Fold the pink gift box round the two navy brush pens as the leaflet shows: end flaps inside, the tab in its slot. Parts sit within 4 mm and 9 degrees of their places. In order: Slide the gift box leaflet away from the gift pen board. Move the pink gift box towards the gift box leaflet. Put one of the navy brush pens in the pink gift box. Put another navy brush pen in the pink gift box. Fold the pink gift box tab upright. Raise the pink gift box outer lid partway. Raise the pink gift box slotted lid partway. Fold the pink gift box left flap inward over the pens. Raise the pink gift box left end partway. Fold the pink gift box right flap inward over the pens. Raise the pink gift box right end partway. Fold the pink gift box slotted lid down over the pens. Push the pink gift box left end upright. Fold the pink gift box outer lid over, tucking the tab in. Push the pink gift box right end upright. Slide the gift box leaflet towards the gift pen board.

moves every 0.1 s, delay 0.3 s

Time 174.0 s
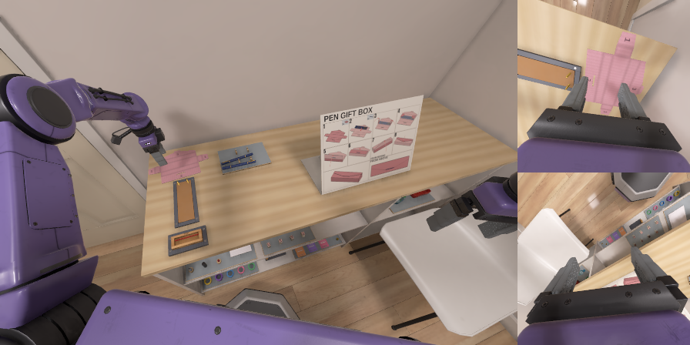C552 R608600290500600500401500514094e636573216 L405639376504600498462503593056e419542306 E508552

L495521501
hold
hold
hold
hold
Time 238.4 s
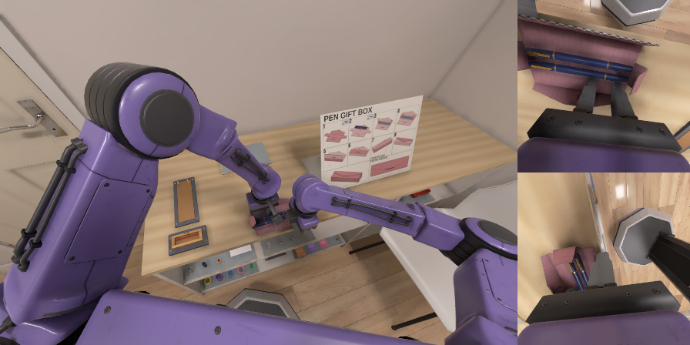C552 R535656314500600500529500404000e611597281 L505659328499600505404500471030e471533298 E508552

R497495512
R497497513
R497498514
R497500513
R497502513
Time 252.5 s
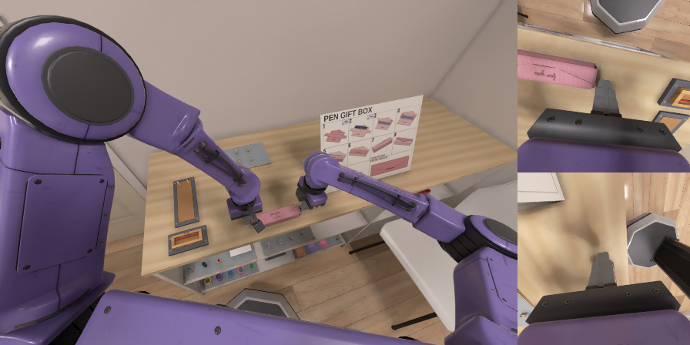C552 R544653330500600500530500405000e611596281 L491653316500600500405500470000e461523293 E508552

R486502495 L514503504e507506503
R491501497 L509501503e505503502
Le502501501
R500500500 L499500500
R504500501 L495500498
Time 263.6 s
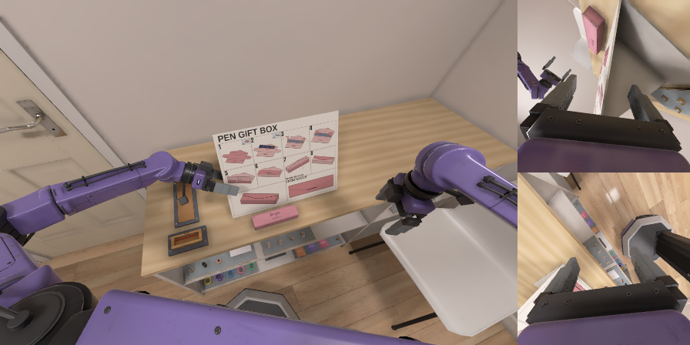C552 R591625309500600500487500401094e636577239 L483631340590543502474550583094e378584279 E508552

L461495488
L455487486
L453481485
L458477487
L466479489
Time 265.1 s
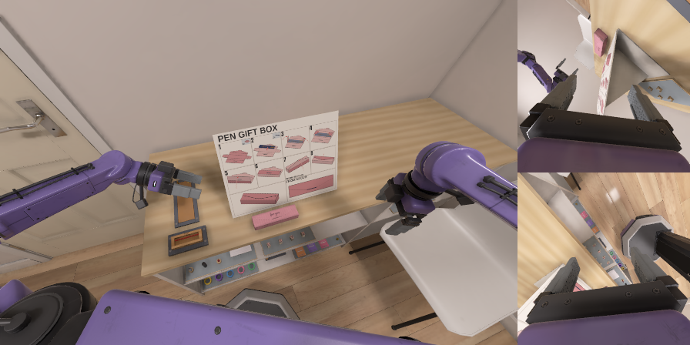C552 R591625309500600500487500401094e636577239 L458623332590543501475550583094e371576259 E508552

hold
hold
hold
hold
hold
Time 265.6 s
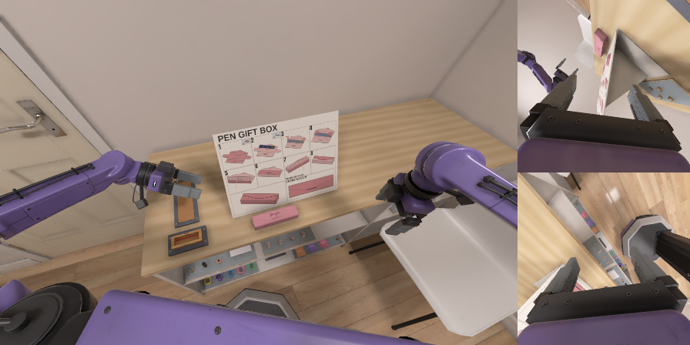C552 R591625309500600500487500401094e636577239 L458623332590543501475550583094e371576259 E508552

done
